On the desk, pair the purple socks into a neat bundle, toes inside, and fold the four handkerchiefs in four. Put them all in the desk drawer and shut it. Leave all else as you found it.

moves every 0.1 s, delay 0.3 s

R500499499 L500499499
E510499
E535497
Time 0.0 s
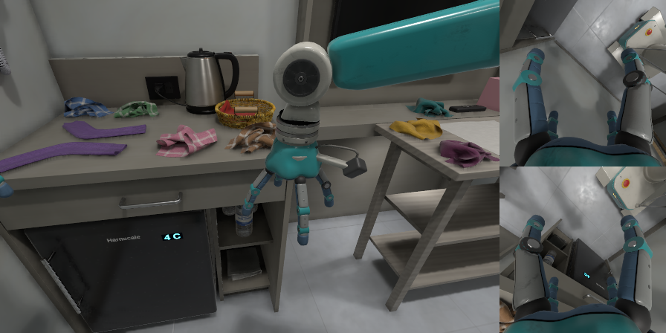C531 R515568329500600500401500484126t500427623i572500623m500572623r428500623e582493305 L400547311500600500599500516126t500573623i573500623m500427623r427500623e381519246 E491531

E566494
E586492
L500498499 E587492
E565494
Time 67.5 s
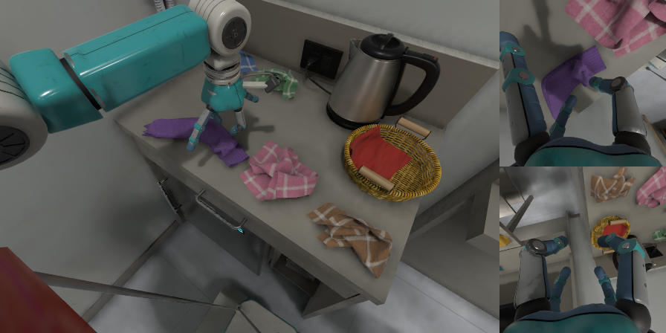C554 R579545266509594533501467594059t500464623i537500623m500536623r463500623e614515192 L487591343498600504574504433030t500522623i595500609m500478623r404500608e435536291 E531554

L492511505491500491500
L492512505492500492500
L492513505494500493500
L493516504497500496500
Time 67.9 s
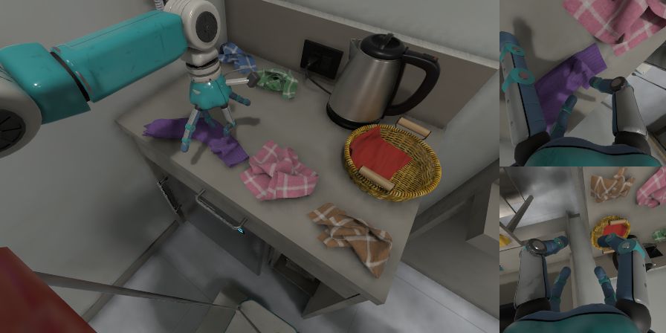C554 R579545266509594533501467594059t500464623i537500623m500536623r463500623e614515192 L483596346512599489573484434030t500522623i595500609m500478623r404500608e433535294 E531554

L495518502
L497515501
L497511501
L498506500
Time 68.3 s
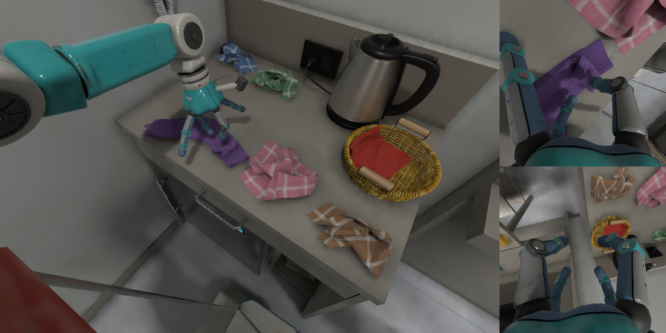C554 R579545266509594533501467594059t500464623i537500623m500536623r463500623e614515192 L481602348521596482572473436030t500522623i595500609m500478623r404500608e433533296 E531554

hold
hold
L501498498
L502499497
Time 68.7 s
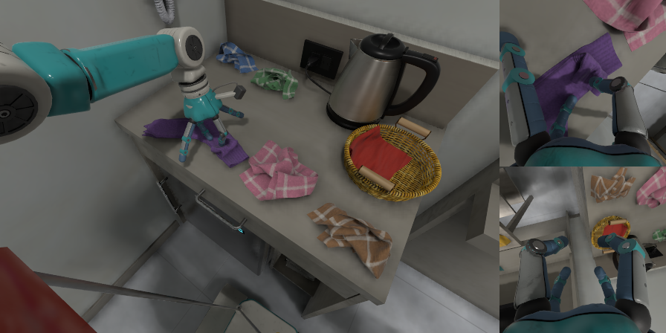C554 R579545266509594533501467594059t500464623i537500623m500536623r463500623e614515192 L480608348521596482572473436030t500522623i595500609m500478623r404500608e435533297 E531554

L504499495
L505499494499501500500
L506498493
L507498493
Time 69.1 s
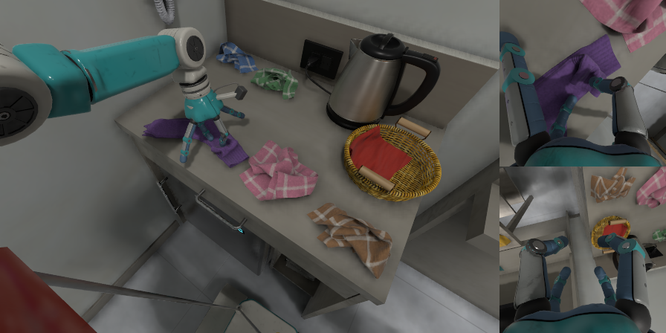C554 R579545266509594533501467594059t500464623i537500623m500536623r463500623e614515192 L480608347521596482572473436030t500522623i595500609m500478623r404500608e435533297 E531554

L507498493
L507497493
L506496493
L506495493
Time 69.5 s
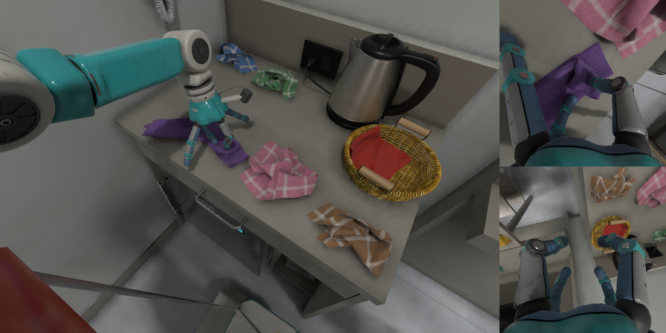C554 R579545266509594533501467594059t500464623i537500623m500536623r463500623e614515192 L483608345520596481571472435030t500522623i595500609m500478623r404500608e436534296 E531554

L507495494
L508495493e499501499
L507496493
L506497494
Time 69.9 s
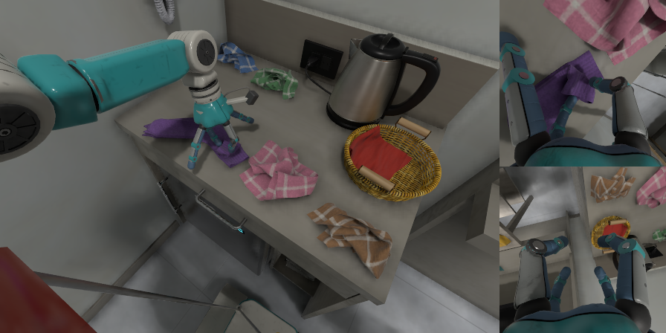C554 R579545266509594533501467594059t500464623i537500623m500536623r463500623e614515192 L486606342520596481571472435030t500522623i595500609m500478623r404500608e436535294 E531554

L507498493
L507499492
L507499493
L507498493
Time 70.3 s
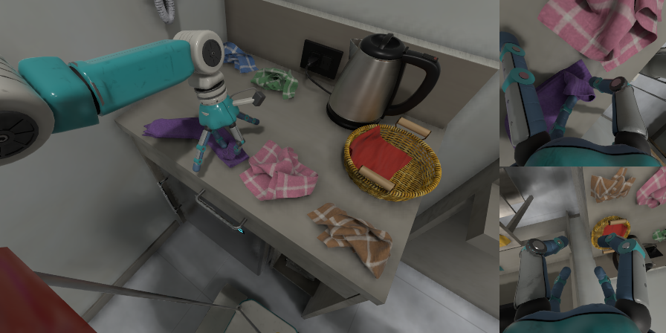C554 R579545266509594532501467594059t500464623i537500623m500536623r463500623e614515192 L490605339520596481571472435030t500522623i595500609m500478623r404500608e436535293 E531554

L507498493
L507499493
L507499493
L507499493
